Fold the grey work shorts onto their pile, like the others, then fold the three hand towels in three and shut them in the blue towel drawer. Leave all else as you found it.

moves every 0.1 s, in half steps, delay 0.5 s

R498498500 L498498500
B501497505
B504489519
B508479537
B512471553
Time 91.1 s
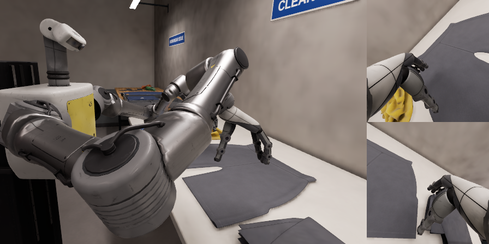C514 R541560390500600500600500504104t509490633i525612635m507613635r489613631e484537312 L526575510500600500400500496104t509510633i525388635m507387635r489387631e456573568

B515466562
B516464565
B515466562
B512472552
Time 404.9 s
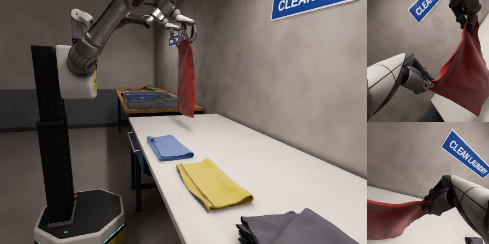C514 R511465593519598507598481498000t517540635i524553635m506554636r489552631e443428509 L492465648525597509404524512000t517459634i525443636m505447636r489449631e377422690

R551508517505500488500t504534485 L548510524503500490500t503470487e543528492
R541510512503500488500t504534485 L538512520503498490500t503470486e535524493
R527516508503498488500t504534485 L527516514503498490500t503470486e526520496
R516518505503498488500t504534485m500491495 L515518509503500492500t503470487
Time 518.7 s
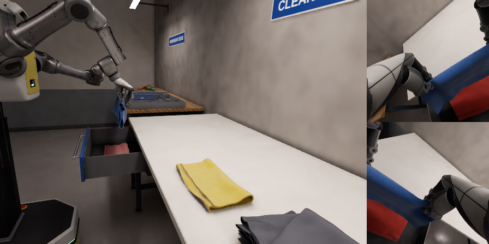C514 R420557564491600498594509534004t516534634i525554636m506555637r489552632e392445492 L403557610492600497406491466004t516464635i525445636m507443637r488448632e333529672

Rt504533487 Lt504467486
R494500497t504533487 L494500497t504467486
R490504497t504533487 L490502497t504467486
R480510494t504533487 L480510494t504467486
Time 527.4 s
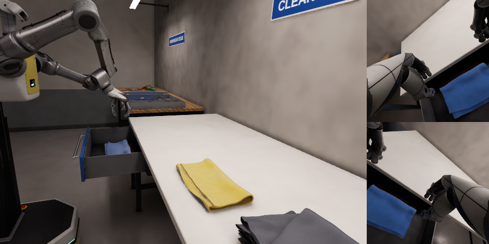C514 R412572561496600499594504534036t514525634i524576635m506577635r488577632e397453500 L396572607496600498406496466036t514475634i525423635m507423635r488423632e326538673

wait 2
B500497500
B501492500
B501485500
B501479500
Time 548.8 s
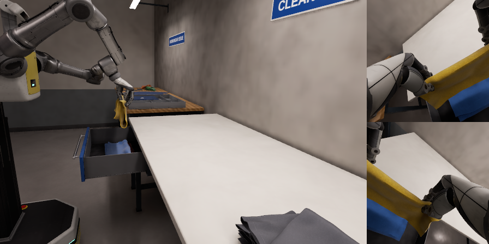C514 R419557566492600497594509533003t516535634i526555636m504554636r488552631e393445494 L403557611492600497406492467004t516466635i528446635m510444638r488447632e333527674

Rt504532487 Lt504465486
Rt504532487 Lt504465486
Rt504532487 Lt504465486
Rt504532487 Lt504465486
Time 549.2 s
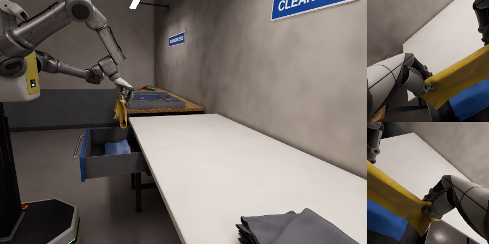C514 R419557565492600497594509533003t516535634i526555636m504554636r488552631e392445495 L403557611492600497406492467004t516466635i528446635m510444638r488447632e333527675

Rt504532487 Lt504465486
Rt504532487 Lt504465486
Rt504532487 Lt504465486
R494502497t504532487 L494500497t504465486
R490506495t504532487 L490504495t504465486
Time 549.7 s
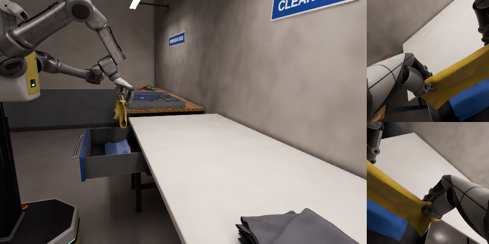C514 R419557565492600497594509533003t516535634i526555636m504554636r488552631e392445495 L403557611492600497406492467004t516466635i528446635m510444638r488447632e333527675

R483512492t504532487 L481514492t504465486
R473520490500500502500t504532487 L473522490500500502500t504465486
R465530485t504532487 L465530487t504465486
R463538483498498502500t504532487 L461536484500500504500t504465486
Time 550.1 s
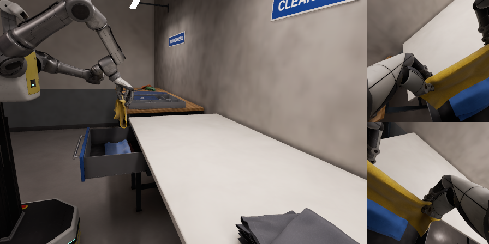C514 R419557565492600497594509533003t516535634i526555636m504554636r488552631e392445495 L403557611492600497406492467004t516466635i528446635m510444638r488447632e333527675

R461542484498498502500t504532487 L461542484t504465486
R463542487t504532487 L463542485500498504500t504465486
R465544487500500502500t504532487 L465544485t504465486
R467544487500500504500t504532487e515530515 L467544487500500502500t504465486
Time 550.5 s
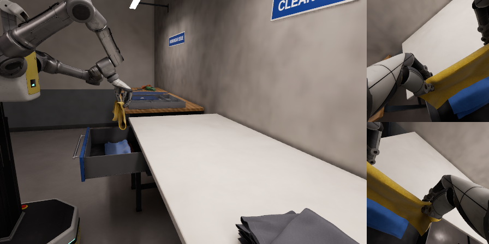C514 R416560564491600497594509533003t516535634i526555636m504554636r488552631e393446495 L400560610492600497406491467004t516466635i528446635m510444638r488447632e331529675

R469546487t504532487 L469546489500500502500t504465486
R471546489t504532487 L469546489t504465486
R471548489t504532487 L471548489t504465486e480528498
R471552489500500498500t504532487 L473552490t504465486e478528500
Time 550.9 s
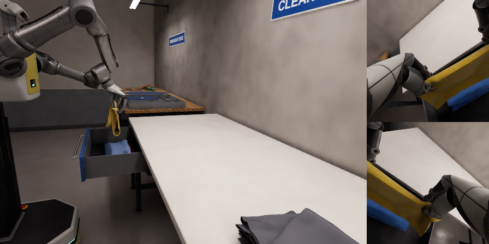C514 R409568561490599496594510533003t516535634i525555636m504554636r488552631e395450497 L392568607490599496406489467004t516466635i528446635m510444638r488447632e328536675

R471554489t504532487 L473554490500500498500t504465486e476530498
R475554490t504532487 L475554492t504465486
R481554492t504532487 L479554492t504465486
R484554495500500498500t504532487 L486554495t504465486
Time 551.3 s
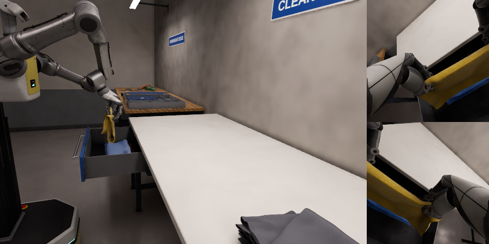C514 R402578559488599496594512533003t516535634i525555636m504554636r488552631e398457500 L386578604489599496407488467004t516466635i528446635m510444638r488447632e325543674

R492554497t504532487 L494554497500500498500t504465486
R500556500502500496500t504532487 L500556500t504465486
R506556501502500496500t504532487e509554513 L506556503502500496500t504465486e486520495
R510552503503498494500t504532487 L510552503503500494500t504465486e488516495
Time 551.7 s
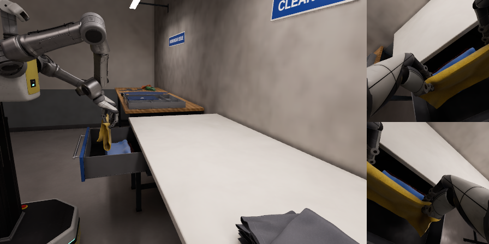C514 R397590557489599496594511533003t516535634i525555636m504554636r488552631e402468504 L381590602490599496406489467004t516466635i528446635m510444638r488447632e320549673

R520546506503500492500t504532487 L518548506503500492500t504465486e493514493
R528544507503500492500t504532487 L525544508503500492500t504465486
R533542509503500490500t504532487 L533542511503500490500t504465486
R537540511503500488500t504532487 L537540511503500488500t504465486
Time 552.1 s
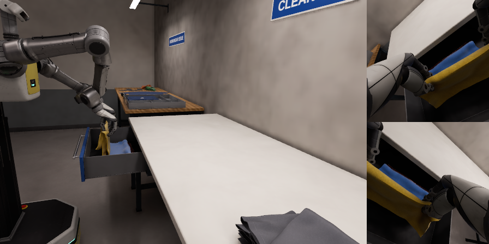C514 R396602556490599497594510533003t516535634i525555636m504554636r488552631e405480506 L380602602490599496406489467004t516466635i528446635m510444638r488447632e315555672

R537540513503500488500t504532487 L537540513503500488500t504465486
R537540511505500488500t504532487 L537540513503500488500t504465486
R535540511505500488500t504532487 L535540513503500488500t504465486
R535538511505500488500t504532487m502489494 L535538511503500488500t504465486e503512486
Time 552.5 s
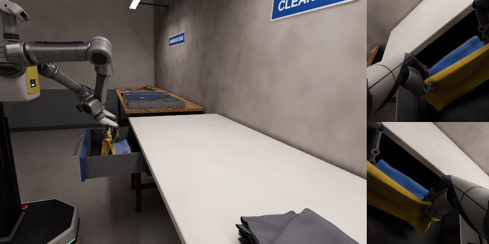C514 R400612558495600498594506533003t516535634i526555636m504554636r488552631e406490508 L384612604494600499406494466004t516466635i528446635m510444638r488447632e314558670

R533534511505500488500t504532487 L533534511503500488500t504465486e505510486
R529532509503500490500t504532487 L531530511503500488500t504466486e503512486
R522524506503500492500t504532487m500488494 L521524508t504466486e501512488
R514514503t504532487 L514514505501500494500t504466486e503506490
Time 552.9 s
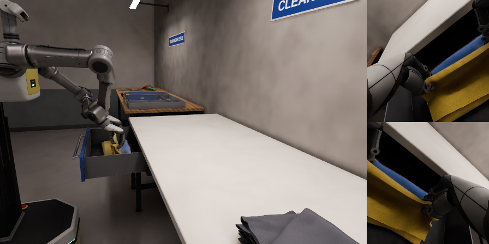C514 R408621561502600500594498533003t516535634i526555636m504554636r488552631e406499510 L392621606501600501406502467004t516465635i528446635m510444638r488447632e313562668

R506506503t504532488i494480491 L508506503t504466486
R502502500t504532487 Lt504466486
Rt504533487 Lt504466486
Rt504533487 Lt504466486
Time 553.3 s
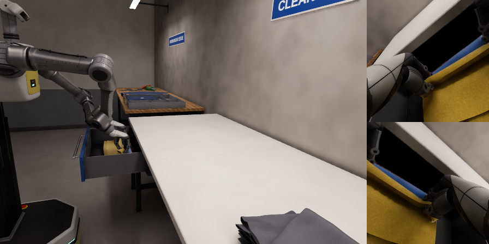C514 R416629563509600503594491533003t516536634i526555636m506554636r488552631e406508511 L399629609509600503406509467004t516465635i528446636m510443638r488447632e313564665

Rt504533487 Lt504466486
Rt503527490i495487494m497493495r500503501 Lt503472490i494512495m496509494r500498500
Rt500509496i498503499m498506498r500512501 Lt500490496i497497499m497495498r500489501
Rt498492500i499517501m500519499r500522500 Lt499508499i499483501m498487497r500479500
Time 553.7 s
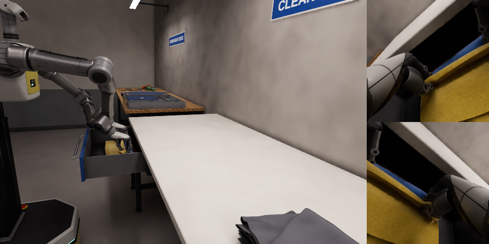C514 R418631564511599504594489533003t516535634i527554636m509554637r488552631e405510512 L402631610511599504406511467004t516465635i528446636m510443638r488447632e314565664

Rt498486500i498516499m499516499r500525501 Lt498513499i500479500m499484498r500478499
R500500500500500498500t497484501i498520499m498515499r501514499 Lt497516500i498482499m499486498
Rt498487500i498514498m499509499r500506499 Lt498513500i498490499m499489500
Rt498490500i499509499m500505500r500501499 L498498498t498510500i499497499m500495500
Ri500503500
Ri501498501
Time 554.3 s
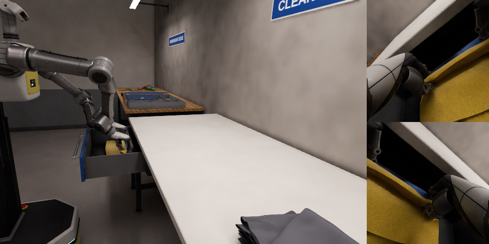C514 R418631564511599504594489533011t516536633i527562636m508564636r488564632e406510512 L402631610511599504406511467011t516465634i526438636m507436636r488435633e314565664

Rt500498500 Lt500502500
hold
Rt500499500 Lt500500501
Rt500500501
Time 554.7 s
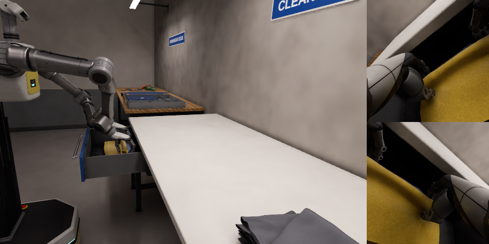C514 R418631564511599504594488533043t514521634i524581634m507579635r488579631e405510512 L402631610511599504406512467042t514479633i524421635m506421635r488421632e314565664

Rt500501501 Lt500499501
R500498498 L502498500502500498500
R506496501502500498500t500501500 L506496501502500496500t500498500
R510496503502500496500t500501500 L510494501502500496500
R510494503503500494500t500502500 L510494503500500496500t500497500
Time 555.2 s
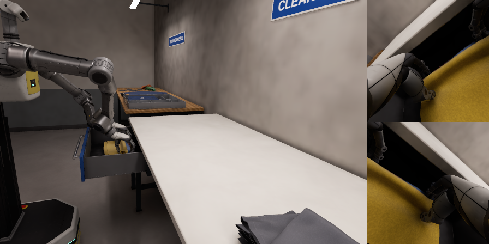C514 R418631564511599504594488533044t514519633i525579635m507579635r488579631e405510512 L402631610511599504406512467044t513481634i524421635m507421635r488421632e314565664

R508494503 L510494503500500496500
R508492503500500496500t500502500 L508492503502500496500t500497500
R510490503500500496500t500502500 L508490501502500496500
R508490501t500502500 L508490501500500496500
R504488500t500502500 L504488500t500498500
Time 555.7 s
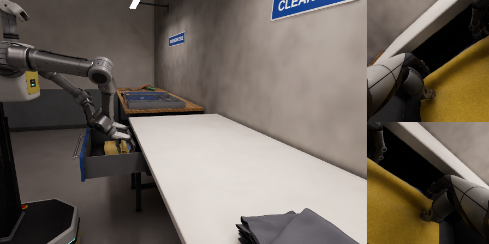C514 R419631565512599505594487533043t514520634i525579635m507579635r488579631e405510512 L403631610513599505407513467043t514480634i524421635m507421635r488421632e314565663

R500482500t500502500 L500484500
R494470497 L494470497500500502500t500499500
R488458495500500502500 L490456497500500504500t500501499e511480515
R488442495499500506500t500499500m500501500 L486442495499500506500e512472519
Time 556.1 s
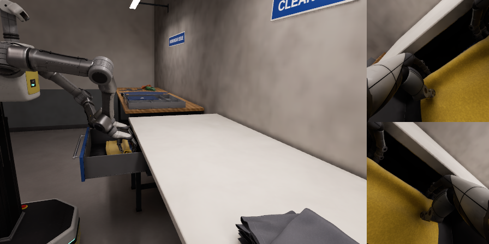C514 R421629565515599505593484533041t514522634i525579635m507579635r488579631e406510512 L405629611515599506407516467040t514477634i524421635m507421635r488421632e315565663

R486430495497500508500 L484430495497500506500t500501500e514468519
R483426492497500510500m500505501 L481424492497500508500m500495501e514466519
R473432492495500512500 L473432492497500512500e514468517
R471432489495500512500 L473432490497500514500
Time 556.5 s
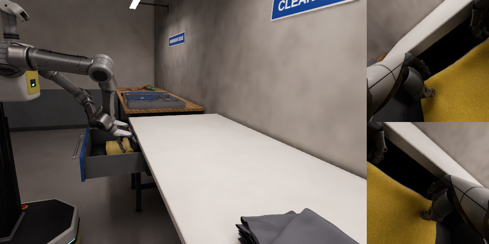C514 R421626565515599505593484533039t514524634i525579635m507578635r488579631e406507511 L405626611515599505407516467038t514476634i524421635m507422635r488421632e315564664

R473430490495500512500m500499500e490424495 L473430490497500514500m500501500
R479430492497500512500e489424491 L479430492497500512500
R486430497497500512500e485426493 L486430495497500510500
R494430497497500510500 L494430497499500510500
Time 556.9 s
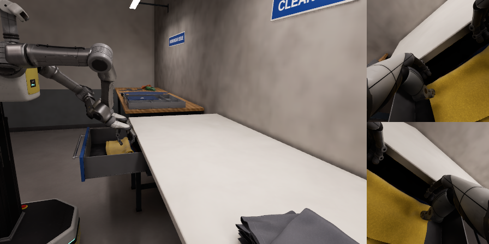C514 R418613564511599504594489533040t514523634i525579635m507579635r488579631e407494509 L402613610511599503406512467040t514477634i525421635m507421635r488421632e316558668

R498428498497500508500 L498428498499500508500
R498426498497500506500 L500424498499500506500e525456508
R498428500 L500426498e523456508
R498432500498500504500 L498432498500500504500e522460506
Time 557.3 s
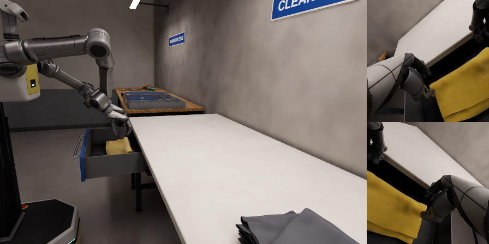C514 R413599562503600501594497533040t514523634i525579635m507579636r488579631e405479507 L397599608503600500406503466040t514477634i525421635m507421636r488421632e319552672

R498440500 L498440500498500504500
R500452498500500504500 L500452500500500504500
R500470498 L500468498
R500484498 L500482498
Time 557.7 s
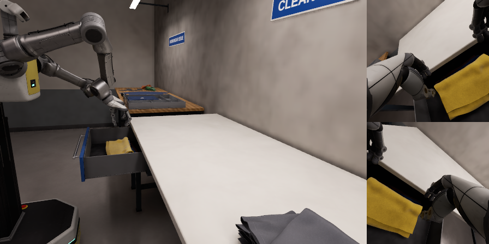C514 R412585562498600500594502533040t514523634i525579635m507578636r488579631e401464503 L396585608498600499406498466040t514477634i525421635m507422636r488421632e324544673

hold
hold
L496498500500500496500t500499500m500501500r500501500
L494498497503500492500i500499501
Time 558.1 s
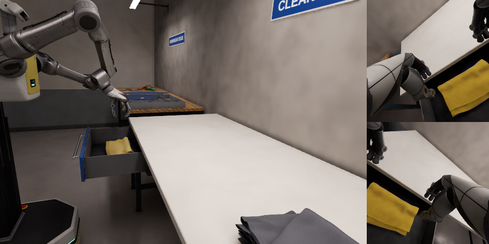C514 R412572562496600499594504533040t514523634i525579635m507578636r488579631e397453500 L396573608496600498406495466040t514477634i525421635m507422636r488421632e327537674

L492500499505500486500t500494499i500502500m500502499
L492502499508500479500t500499500i500501500m500501500
L488504499508500473500i500502500
L484508497511500469500
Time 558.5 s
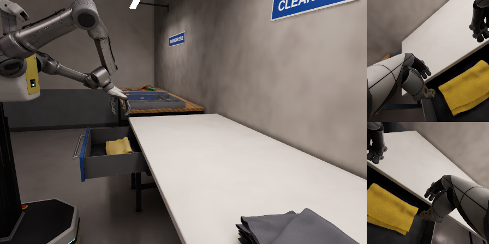C514 R412571562495600499594505533040t514523634i525579635m507578636r488579631e396452499 L396571608495600499406495466040t514477634i525421635m507422636r488421632e328536674

L482510496511500467500
L480512494511500465500e478530500
L479514492511500467500
L475516490513500467500
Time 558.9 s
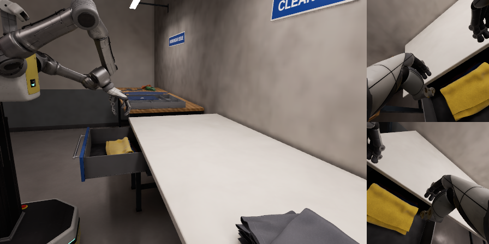C514 R412571562495600499594505533040t514523634i525579635m507578636r488579631e396452499 L395571608505600502406505466035t515474634i524422635m507423635r488422632e326538675

L469516487513500467500
L457520482511500467500
L440524475511500467500
L425526465511502467500e445578469
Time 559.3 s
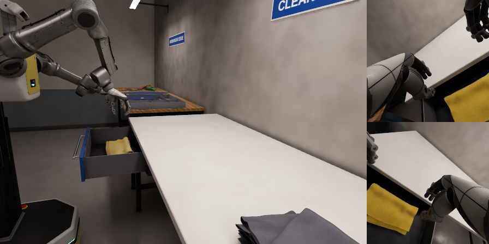C514 R412571562495600499594505533040t514523634i525579635m507578636r488579631e396452499 L393572608528595510410530468036t514475634i524423636m507423636r488422632e321544675

L415528460511500467500e418600456
L409532458511500469500e396606448
L413532458508500477500e392592448
L421530459505500486500e394574450
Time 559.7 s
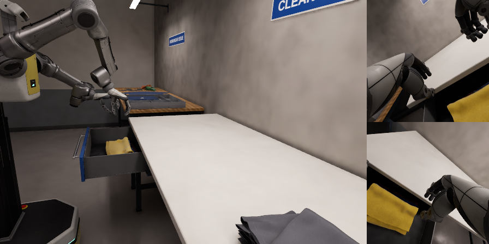C514 R412571562495600499594505533040t514523634i525579635m507578636r488579631e396452499 L388575606550585518420553471036t514475634i524423636m507423636r488422632e316553673

L426528457503500494500e402560451
L424528457e400552449
L426526457e418540452
L428526453e439528458
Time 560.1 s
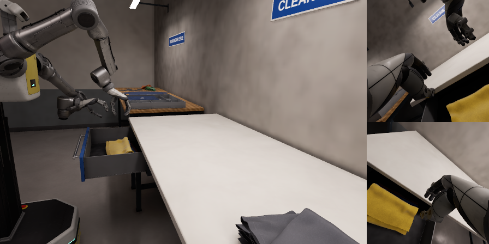C514 R412571562495600499594505533040t514523634i525579635m507578636r488579631e396452499 L372580598568569524435572476036t514475634i524423636m507423636r488422632e301572664

L434528454e457520464
L440532456e445520461
L447536459500500500500e435518460
L455540462e449514463
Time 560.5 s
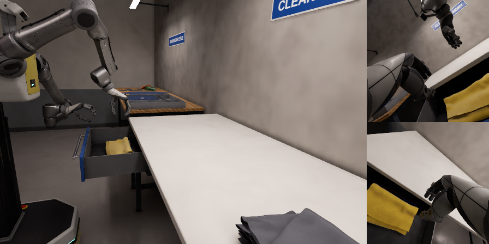C514 R412571562495600499594505533040t514523634i525579635m507578636r488579631e396452499 L356586589572565526439576478036t514475634i524423636m507423636r488422632e280585653

L465550465
L473560465
L481564470
L484560474
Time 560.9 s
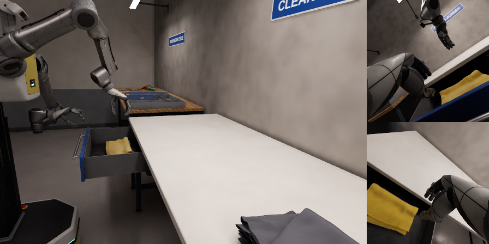C514 R412571562495600499594505533040t514523634i525579635m507578636r488579631e396452499 L342592580572564526439577478036t514475634i524423636m507423636r488422632e268591644

L492544481
L495528490e505504492
L496512496
hold
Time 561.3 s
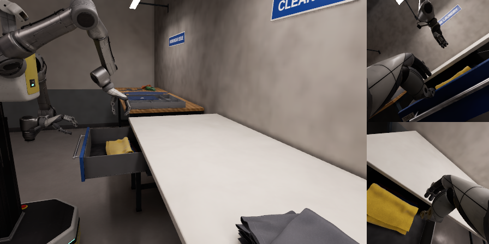C514 R412571562495600499594505533040t514523634i525579635m507578636r488579631e396452499 L335602572572564526440577478036t514475634i524423636m507423636r488422632e259593637

hold
hold
hold
hold
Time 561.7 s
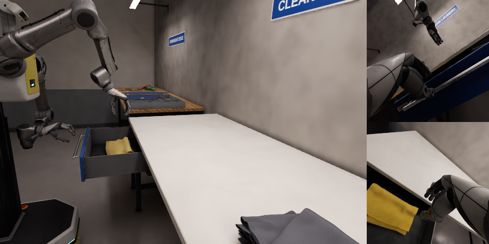C514 R412571562495600499594505533040t514523634i525579635m507578636r488579631e396452499 L333612568572564526440577478036t514475634i524423636m507423636r488422632e258595633

L500500500
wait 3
L502502500
L508506503
L516514505
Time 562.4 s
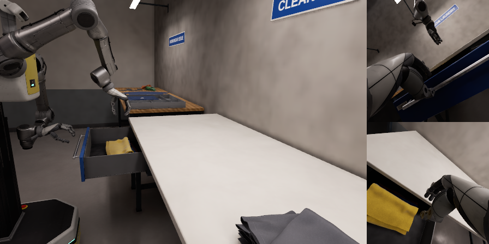C514 R412571562495600499594505533040t514523634i525579635m507578636r488579631e396452499 L333613568572564526439576478036t514475634i524423636m507423636r488422632e258595633

L522522506
L527526508
L529528509
L527528508
L524524506
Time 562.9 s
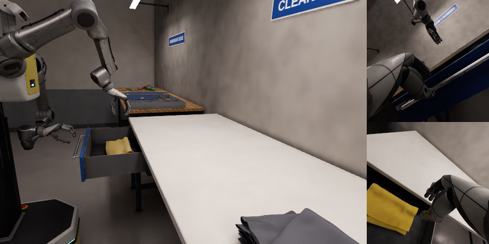C514 R412571562495600499594505533040t514523634i525579635m507578636r488579631e396452499 L334614569572564526439576478036t514475634i524423636m507423636r488422632e259595633

L518518506
L512510505
hold
L500500500
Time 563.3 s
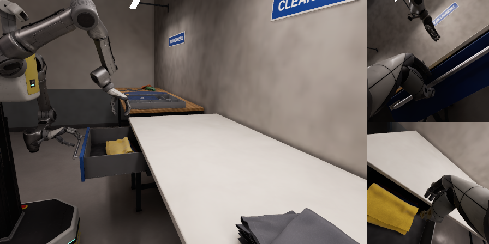C514 R412571562495600499594505533040t514523634i525579635m507578636r488579631e396452499 L340620571572564526440577478036t514475634i524423636m507423636r488422632e262595634

hold
hold
Lt501497500i500504500m500504500r500504500
Lt501495500i500505500m500505500r500506500
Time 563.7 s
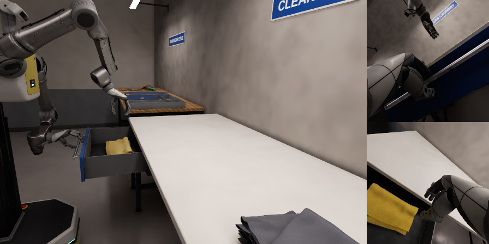C514 R412571562495600499594505533040t514523634i525579635m507578636r488579631e396452499 L344623572572564526440577478036t514475634i524423636m507423636r488422632e264595634

Li500506500m500506500r500506500
Lt501496500i500506500m500506500r500506500
Lt501496500i500506500m500506500r500506500
Lt501496500i500506500m500506500r500506500
Lt501496500i500506500m500506500r500506500
Lt501496500i500506500m500506500r500506500
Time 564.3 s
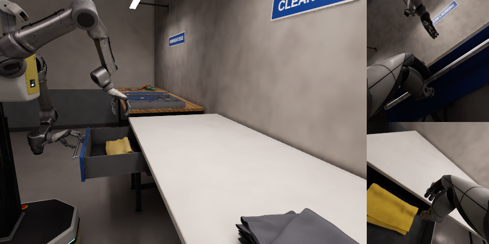C514 R412571562495600499594505533040t514523634i525579635m507578636r488579631e396452499 L344623572572564526439576478030t515473634i524426636m507427636r488425632e264595634

Lt501496500i500506500m500506500r500506500
Lt501496500i500506499m500506499r500501499
Lt501496500i500505499m500506499
Lt501496500i500501499m500501499
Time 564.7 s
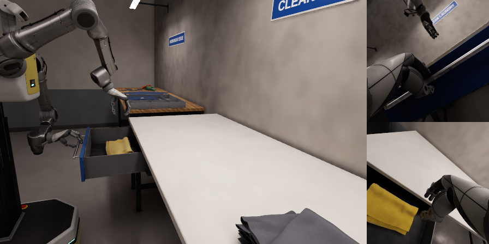C514 R412571562495600499594505533040t514523634i525579635m507578636r488579631e396452499 L344623572572564526439576478018t516468634i525434636m507434636r488433632e264595634

Lt501496500
Lt501491497i499507498m500504498r500501500
Lt502481492i497514495m499509496r500503499
Lt503473487i496519492m499512495r500505498
